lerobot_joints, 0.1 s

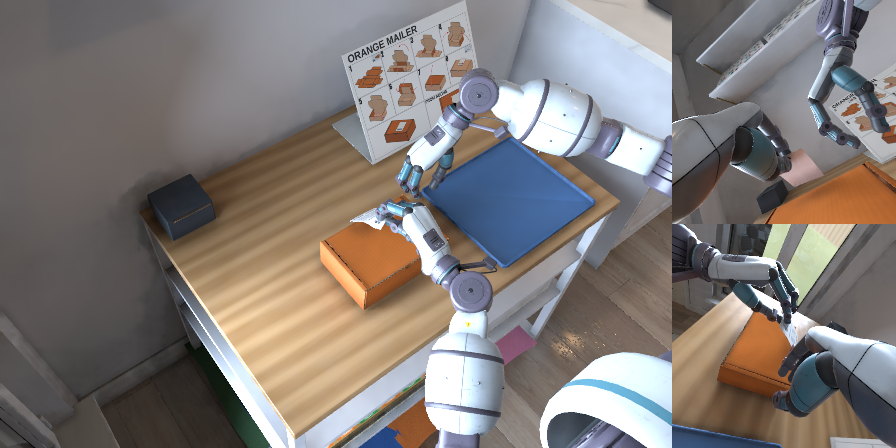R joints 65 41 -47 92 85 -75 -43, 708 -157 940, -3 0 -100, 19 98 -1, 27, tips 22 34 153, 30 81 154, 6 81 154. L joints 23 12 -41 115 -64 -50 66, 670 -14 969, 85 5 -53, -53 -2 -85, 0, tips 22 -51 153, 30 -67 154, 6 -68 154. Torso joints 518. Base. Camera 102 578 1996, 48 -38 -79, -61 -80 1
{"right_j1.pos": 65.5, "right_j2.pos": 40.9, "right_j3.pos": -47.2, "right_j4.pos": 91.6, "right_j5.pos": 85.3, "right_j6.pos": -75.2, "right_j7.pos": -43.4, "right_grip.pos": 22, "right_thumb_x.pos": 21.5, "right_thumb_y.pos": 34.4, "right_thumb_z.pos": 153.3, "right_index_x.pos": 29.8, "right_index_y.pos": 81.3, "right_index_z.pos": 154.3, "right_middle_x.pos": 5.8, "right_middle_y.pos": 81.3, "right_middle_z.pos": 154.3, "left_j1.pos": 23.4, "left_j2.pos": 12.4, "left_j3.pos": -40.9, "left_j4.pos": 115.4, "left_j5.pos": -64.4, "left_j6.pos": -50.1, "left_j7.pos": 65.9, "left_grip.pos": 0, "left_thumb_x.pos": 21.6, "left_thumb_y.pos": -51.4, "left_thumb_z.pos": 152.6, "left_index_x.pos": 29.6, "left_index_y.pos": -66.6, "left_index_z.pos": 154.0, "left_middle_x.pos": 6.3, "left_middle_y.pos": -68.2, "left_middle_z.pos": 153.8, "t1.pos": 517.8, "forward.pos": 0.0, "left.pos": 0.0, "turn_left.pos": 0.0}

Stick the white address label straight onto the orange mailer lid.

{"right_j1.pos": 65.5, "right_j2.pos": 40.9, "right_j3.pos": -47.2, "right_j4.pos": 91.6, "right_j5.pos": 85.3, "right_j6.pos": -75.2, "right_j7.pos": -43.4, "right_grip.pos": 22, "right_thumb_x.pos": 21.5, "right_thumb_y.pos": 33.6, "right_thumb_z.pos": 153.3, "right_index_x.pos": 29.1, "right_index_y.pos": 81.7, "right_index_z.pos": 154.5, "right_middle_x.pos": 5.8, "right_middle_y.pos": 81.1, "right_middle_z.pos": 154.2, "left_j1.pos": 23.4, "left_j2.pos": 12.4, "left_j3.pos": -40.8, "left_j4.pos": 115.4, "left_j5.pos": -64.3, "left_j6.pos": -50.0, "left_j7.pos": 65.9, "left_grip.pos": 0, "left_thumb_x.pos": 22.5, "left_thumb_y.pos": -62.2, "left_thumb_z.pos": 148.6, "left_index_x.pos": 29.0, "left_index_y.pos": -58.1, "left_index_z.pos": 150.7, "left_middle_x.pos": 6.5, "left_middle_y.pos": -64.3, "left_middle_z.pos": 152.1, "t1.pos": 517.8, "forward.pos": 0.0, "left.pos": 0.0, "turn_left.pos": 0.0}
